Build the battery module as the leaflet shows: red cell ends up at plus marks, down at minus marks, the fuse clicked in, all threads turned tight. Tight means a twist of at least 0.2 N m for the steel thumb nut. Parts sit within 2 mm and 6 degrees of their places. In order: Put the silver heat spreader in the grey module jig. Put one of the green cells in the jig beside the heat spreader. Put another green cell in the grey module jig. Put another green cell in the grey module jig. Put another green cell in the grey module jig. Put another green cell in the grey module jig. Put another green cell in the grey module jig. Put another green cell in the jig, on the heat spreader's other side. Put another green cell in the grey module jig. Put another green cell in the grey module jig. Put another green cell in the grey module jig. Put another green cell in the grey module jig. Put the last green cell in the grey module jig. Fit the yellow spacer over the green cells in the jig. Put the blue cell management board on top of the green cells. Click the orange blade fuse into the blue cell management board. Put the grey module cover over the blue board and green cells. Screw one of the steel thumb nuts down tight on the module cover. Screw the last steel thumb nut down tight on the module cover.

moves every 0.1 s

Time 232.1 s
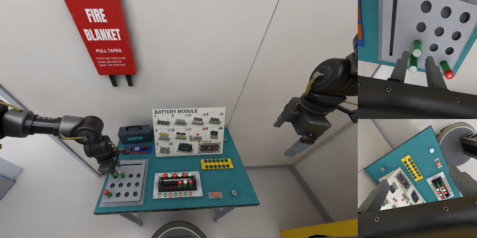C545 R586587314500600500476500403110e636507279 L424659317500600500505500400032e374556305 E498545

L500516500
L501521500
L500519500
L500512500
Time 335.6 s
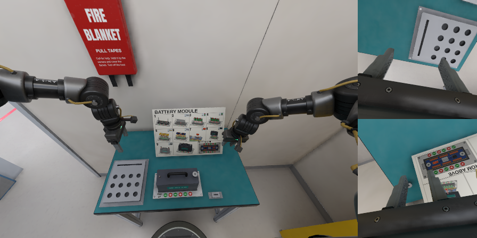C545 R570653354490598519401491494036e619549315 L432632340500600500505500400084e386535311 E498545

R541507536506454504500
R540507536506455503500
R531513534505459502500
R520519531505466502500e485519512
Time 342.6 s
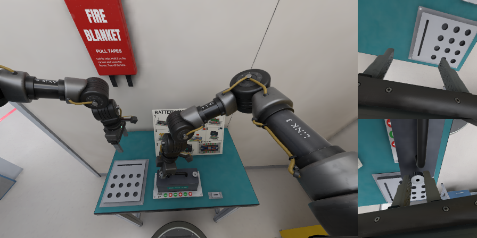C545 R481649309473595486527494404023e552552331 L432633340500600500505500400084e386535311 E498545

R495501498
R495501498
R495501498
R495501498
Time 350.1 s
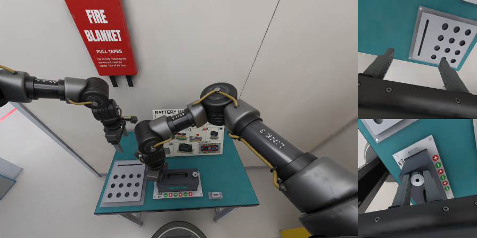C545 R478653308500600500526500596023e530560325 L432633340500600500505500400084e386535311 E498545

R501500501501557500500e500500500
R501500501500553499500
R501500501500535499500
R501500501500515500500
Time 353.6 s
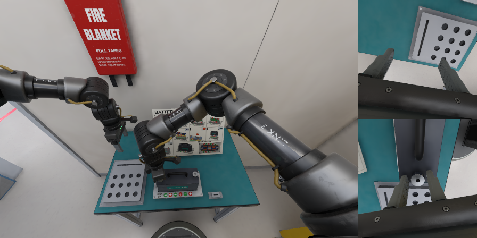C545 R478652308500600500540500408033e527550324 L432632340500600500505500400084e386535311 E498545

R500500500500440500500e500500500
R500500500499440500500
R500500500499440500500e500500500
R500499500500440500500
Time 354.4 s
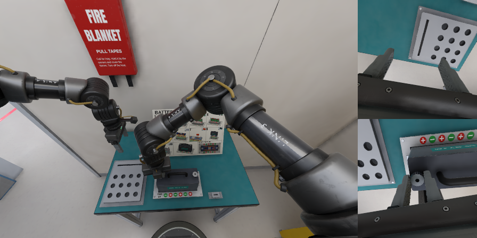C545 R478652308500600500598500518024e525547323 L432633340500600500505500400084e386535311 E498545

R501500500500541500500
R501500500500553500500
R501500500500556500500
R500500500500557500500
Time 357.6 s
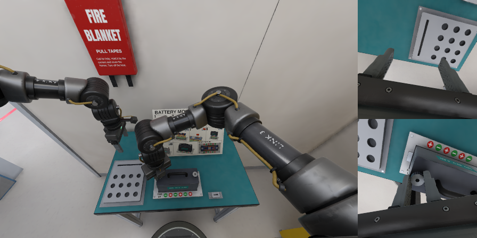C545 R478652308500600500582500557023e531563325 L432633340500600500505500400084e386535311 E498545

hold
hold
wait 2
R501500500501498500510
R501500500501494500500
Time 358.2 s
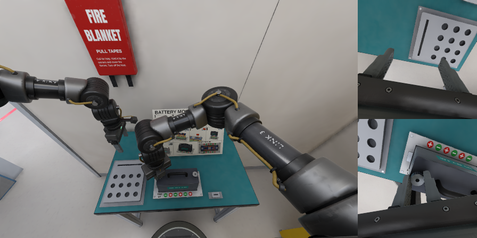C545 R478653308500600500582500557029e531563325 L432633340500600500505500400084e386535311 E498545

R501500500500477500500
R500500500499459499500e496488499
R500500499500447499500
R499500499500444500500
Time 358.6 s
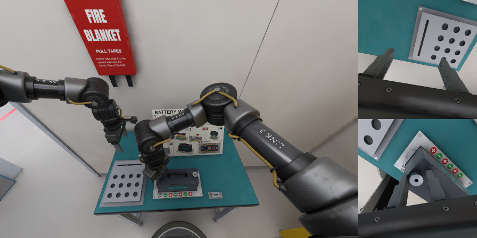C545 R478653308501600500547499588033e530559325 L432633340500600500505500400084e386535311 E498545

R500500499499443500500e495485498
R500499501499443500500
R500499500500443500500
R500500500500443501500
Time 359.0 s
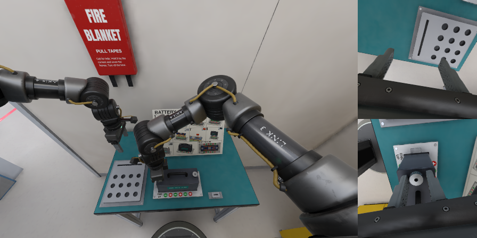C545 R478652308501600500471500596033e528553324 L432633340500600500505500400084e386535311 E498545

R501500499500444500500
R501500500499444500500e498493499
R500500500499443500500
R500500500500443500500e501500501
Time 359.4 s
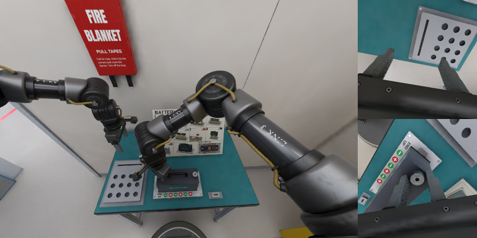C545 R478653308501600500412501548033e527550324 L432633340500600500505500400084e386535311 E498545

R500499500500443500500
R500500499500444500500e500502500
R500499500500444500500e500500500
R500500499499443500500e502505501
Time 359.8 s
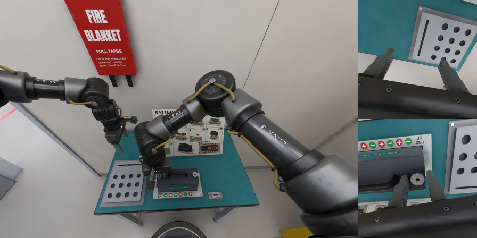C545 R478653308501600500404501472033e526550324 L432633340500600500505500400084e386535311 E498545

R500500501500443500500e500501500
R500500500500444500500e501498501
R500500500500443500500e501500501
R500500500499443500500
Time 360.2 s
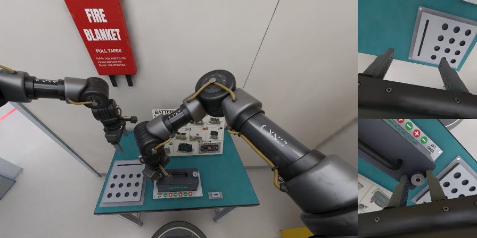C545 R478652308501600500452501413033e526550324 L432633340500600500505500400084e386535311 E498545

R500499500499443500500e501499501
R501500500500443500500
R501500499500444500500e503504502
R500500500500444500500
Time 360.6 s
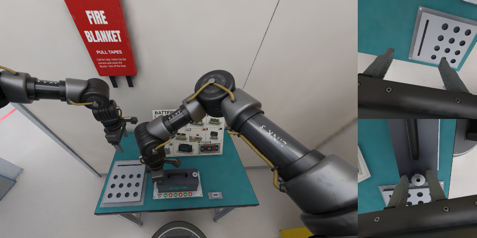C545 R478653308501600500528500404033e526550323 L432634340500600500505500400084e386535312 E498545

R500500500499444500500e502503501
R500499501500443500500e500498500
R500500499499443500500e500499500
R500500500500443500500e500500500
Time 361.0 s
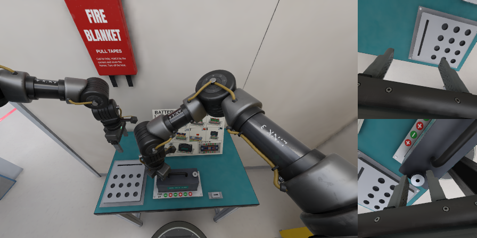C545 R478652308501600500587500451033e526550323 L432633340500600500505500400084e386535311 E498545

R500500500500443500500
R500500500499447500482
R500500500499466500500
R500500499500490500500
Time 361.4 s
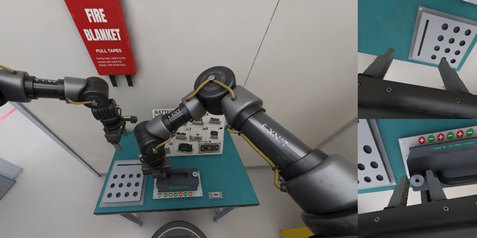C545 R478652308500600500599500516026e525547323 L432633340500600500505500400084e386535311 E498545

R501500500501519500500
R501500500500541500500
R501500500500554500500
R500500500500556500500
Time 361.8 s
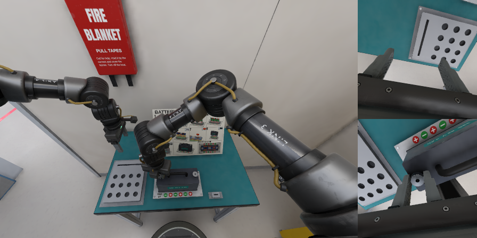C545 R478652308500600500596500472023e527551324 L432633340500600500505500400084e386535311 E498545

R500500500500556500500
R500500500500557500500
R500500500501557500500
R500500500501557500500
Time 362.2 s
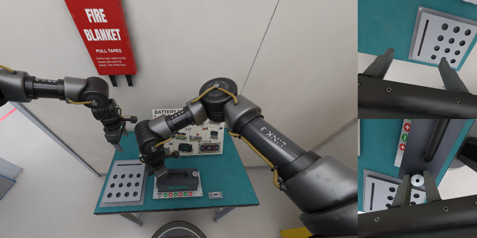C545 R478652308500600500549500413023e529557325 L432633340500600500505500400084e386535311 E498545

R499500500500556500500
R499500501500557500500e500502500
R499500501501557500500
R499500501501557500500e498495499
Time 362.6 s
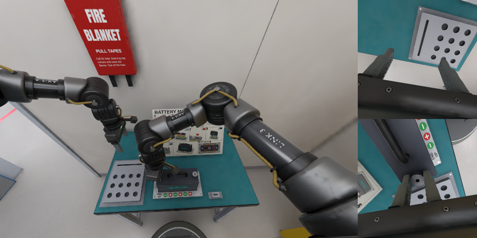C545 R478652308501600500473500404023e530559325 L432633340500600500505500400084e386535312 E498545

R499500501501557500500
R500500502501557500500e501500501
R500500502501557500500e501499501
R500500502501557500500
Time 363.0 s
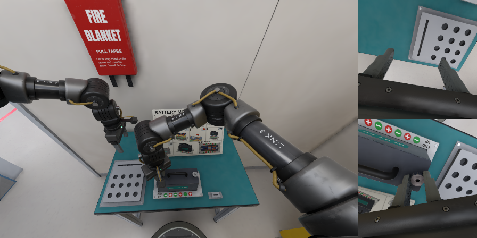C545 R478652307501600499413500451023e530559325 L432632340500600500505500400084e386535311 E498545

R500500502501557500500e499496499
R500500502501558500500
R500500502501557500500e500500500
R501500502501557500500e498498500
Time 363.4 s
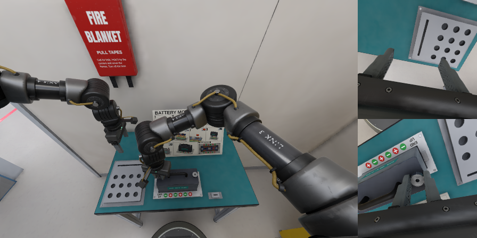C545 R478653308500600499404500527023e530561325 L432634340500600500505500400084e386535312 E498545

R501500502501557499500
R501500502501557499500e497494499
R501500502501557500500
R501500502500556500500e499501500
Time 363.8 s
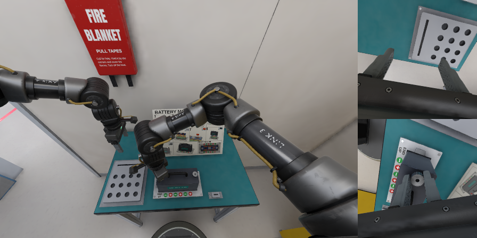C545 R478652308500600500451500587023e530559325 L432633340500600500505500400084e386535312 E498545

R502500502500557500500e499498500
R502500501500557500500
R502500501500557499500e499496500
R502500501500557499500
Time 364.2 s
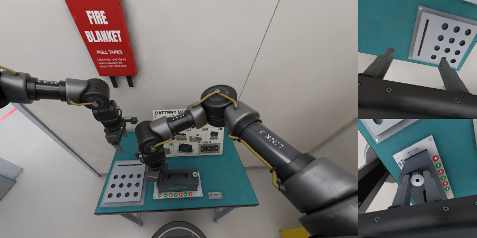C545 R478653308500600500527500596023e531560325 L432634340500600500505500400084e386535312 E498545

R502500501501557499500e501504500
R502500501501553500500
R501500500501535500500
R501500500500515500500
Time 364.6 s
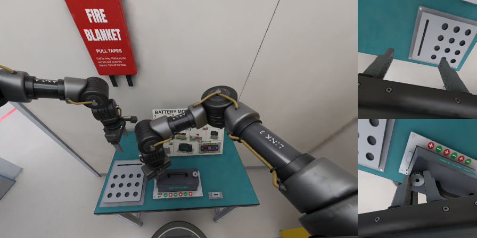C545 R478652308500600500581500558023e531562325 L432633340500600500505500400084e386535311 E498545

hold
hold
R501500500500498500510
R501500500500494500500
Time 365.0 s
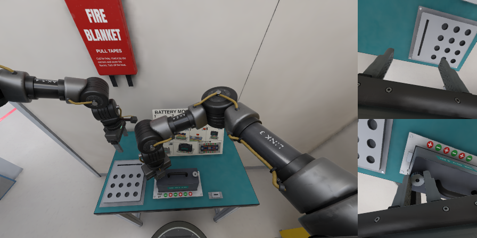C545 R478652308500600500583500556023e531563325 L432633340500600500505500400084e386535311 E498545

R501500500500477500500
R501500500500459500500e495489499
R500500500500448500500
R499499500500444500500
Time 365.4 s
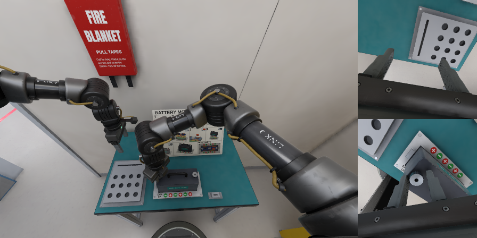C545 R478654308500600500548500588033e530560325 L432634340500600500505500400084e386536311 E498545

R500500499499443500500
R500500499499443500500e494484499
R500500500500443500500
R500499500500443500500
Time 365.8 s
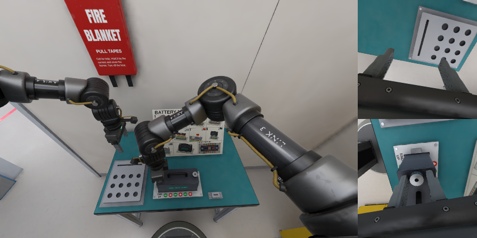C545 R478653308500600500472500596033e528553324 L432633340500600500505500400084e386535311 E498545

R500499500500443500500
R501500500500443500500e498494499
R501500500500444500500
R500499500500443500500e501500501
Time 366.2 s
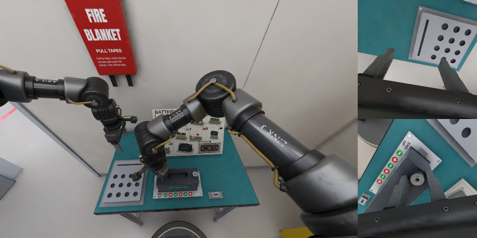C545 R478652308501600500413500549033e527550324 L432633340500600500505500400084e386535311 E498545

R500499500500443500500
R500500499499444500500e502504501
R500500500500443500500
R500500500500443500500e503503502
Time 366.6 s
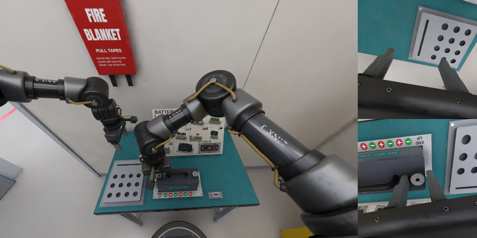C545 R478652308501600500404500473033e527550324 L432632340500600500505500400084e386534311 E498545

R500499501500443500500
R500501499499444500500e501500501
R500500500500443500500e500501500
R500500499500443500500
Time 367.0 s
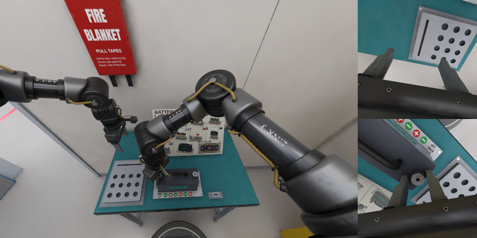C545 R478652308500600500452500413033e526550324 L432633340500600500505500400084e386535311 E498545

R500500500500443500500e500501500
R500500500499443500500
R501500500499444500500e504505502
R501500500500443500500
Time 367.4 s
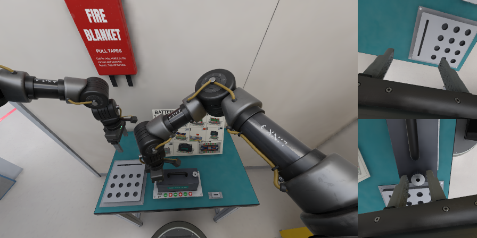C545 R478652308500600500528500404033e526550324 L432633340500600500505500400084e386535311 E498545

R501500500500443500500e502503501
R500499500500443500500
R500500499499444500500e502504501
R500500500500444500500e500502500
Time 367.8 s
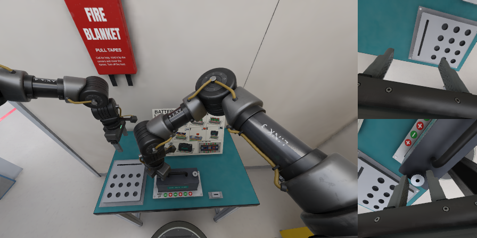C545 R478652308500600500588500452033e526549324 L432632340500600500505500400084e386534311 E498545

R500500500500443500500
R500500501500446500482
R500500500500466500500
R500499499500491500500
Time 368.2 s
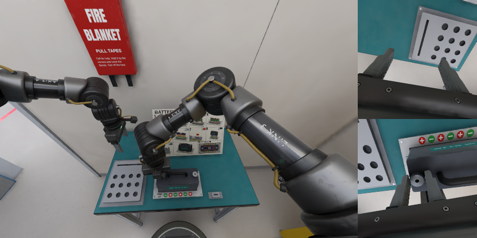C545 R478653308500600500599500517024e525548323 L432633340500600500505500400084e386535311 E498545

R501499500500520500500
R501499500500541500500
R501499500500553500500
R501499500500556500500
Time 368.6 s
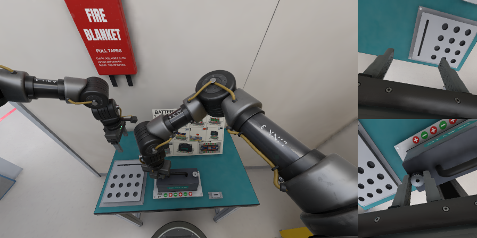C545 R478652308500600500596500473023e527551324 L432633340500600500505500400084e386535311 E498545

R500499500500556500500
R500499500500557500500
R500499500500557500500
R500499500501557500500
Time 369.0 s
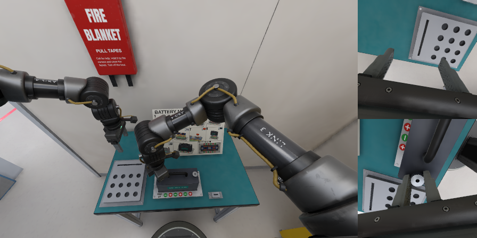C545 R478653308500600500549499413023e529557325 L432633340500600500505500400084e386535311 E498545

R500499500501557500500
R499499501501557500500e501502500
R499499501500557500500
R499499501501557500500e497494499
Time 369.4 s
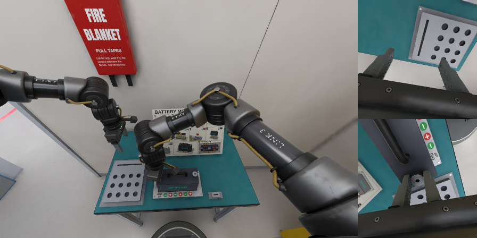C545 R478652308501600500474500403023e530560325 L432632340500600500505500400084e386535311 E498545

R499499501501557500500
R499499502501557500500e500499500
R500499502501557500500e499496500
R500499502501558500500
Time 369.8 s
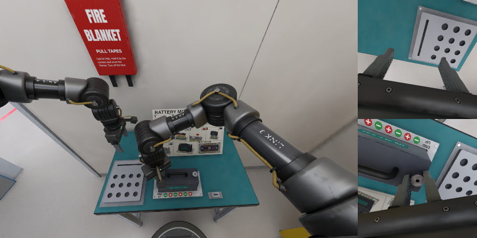C545 R478653307501600499413500451023e530560325 L432633340500600500505500400084e386535312 E498545

R500500502501557500500e499496500
R500499502501557500500
R500499502501556500500e499500500
R501499502501557499500e498497499
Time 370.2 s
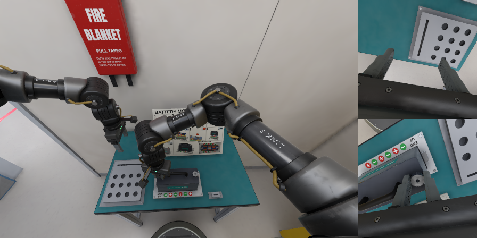C545 R478653307500600499404500526023e531560325 L432633340500600500505500400084e386535311 E498545

R501499502501557499500
R501500502501557499500e498496500
R501499502501557500500e498499500
R502499502501557500500e498495500
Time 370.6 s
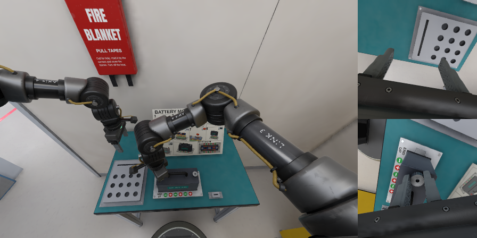C545 R478652308500600500450500587023e530559325 L432633340500600500505500400084e386535311 E498545

R502499502500557500500e499497500
R502500501500557499500
R502500501500557499500e500499500
R502500501500557500500
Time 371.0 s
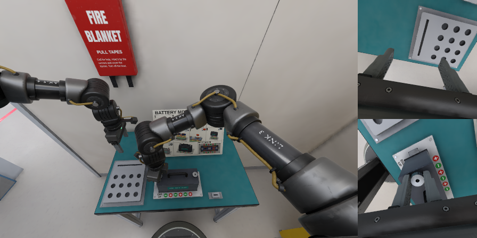C545 R478654308500600500526500597023e530561325 L432634340500600500505500400084e386535312 E498545

R502500501501557500500e503504501
R502499501501553500500
R502499500500535500500
hold
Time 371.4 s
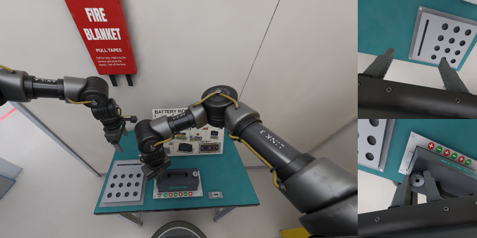C545 R478652308500600500581500559023e531562325 L432632340500600500505500400084e386534311 E498545

R501499500500503499500
hold
hold
hold
R501499500500498500510
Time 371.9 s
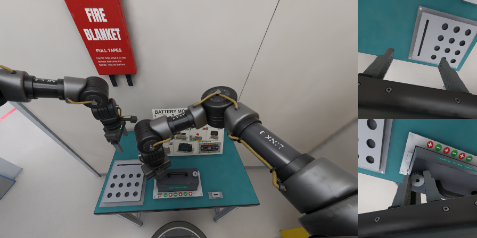C545 R478652308500600500583500556023e531562325 L432632340500600500505500400084e386534311 E498545

R501499500500494500500
R501499500500477500500
R501500500500458500500e495488499
R500500499500446500500
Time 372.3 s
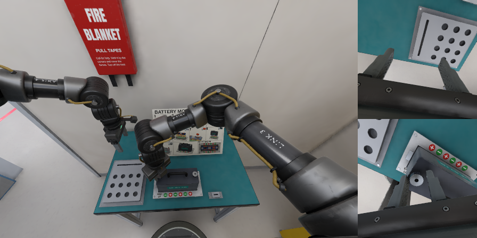C545 R478653308500600500563500578033e530561325 L432633340500600500505500400084e386535311 E498545

R500500499500444500500
R500500499500442500500
R500500500500443500500e494485499
R500499500499442500500
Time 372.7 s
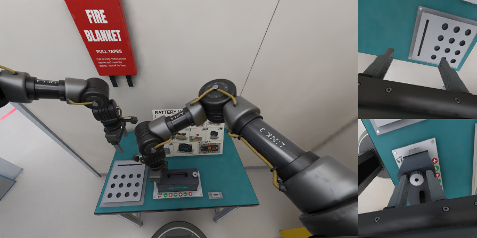C545 R478653308500600500490500599033e529556325 L432633340500600500505500400084e386535311 E498545

R500500500499442500500
R500499500500442500500
R500500500500443500500e497493499
R500500500500443500500
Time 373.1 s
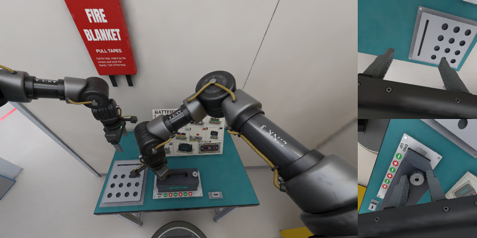C545 R478653308501600500422500562033e527551324 L432633340500600500505500400084e386535311 E498545

R500500500500442500500e501500501
R501500500500442500500
R501499500499443500500e504504502
R500499500500442500500
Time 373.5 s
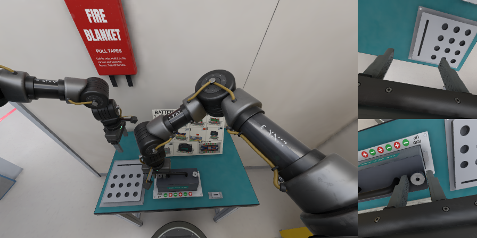C545 R478653308501600500401501488033e526550323 L432633340500600500505500400084e386535311 E498545

R500500499500442500500e500502500
R500500500500442500500e499498500
R500500500499443500500e503503502
R500500500500442500500e500500500
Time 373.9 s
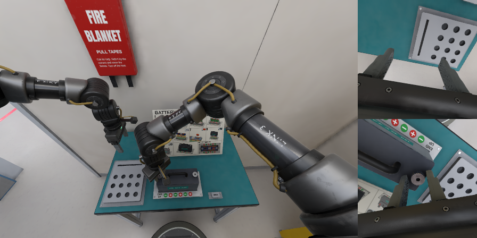C545 R478653308501600500439500421033e527551324 L432634340500600500505500400084e386535312 E498545

R500500500500442500500e500500500
R500499500500442500500e500500500
R500500500499446500482
R500500500499466500500
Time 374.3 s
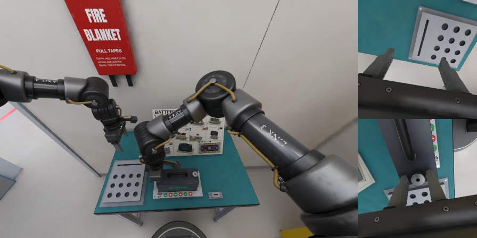C545 R478653308501600500513500401033e526550324 L432633340500600500505500400084e386535311 E498545

R500500500500491500500
R500500501501520500500
R500500501501542500500
R500500501501554500500
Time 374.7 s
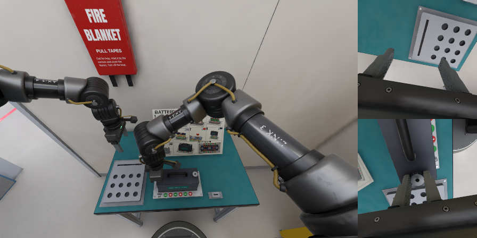C545 R478653307501600500498500400024e527552324 L432633340500600500505500400084e386535311 E498545

R500500501501557500500
R500500501501558500500
R500500501501558500500
R500500501501558500500
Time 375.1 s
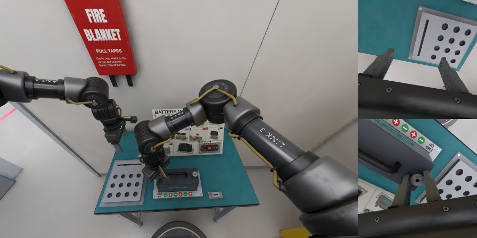C545 R478653307501600499428500431024e529558325 L432633340500600500505500400084e386535311 E498545

R500500501501558500500e501505500
R500500501501558500500e500500500
R500500502501558500500
R501500502501558500500e499499500
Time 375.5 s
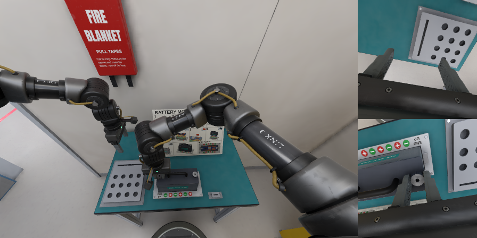C545 R478653308500600500400500504024e530561325 L432633340500600500505500400084e386535312 E498545

R501500502501558500500
R501500501501558499500e497496499
R500500500500555500500e499496500
R500500500500543500500
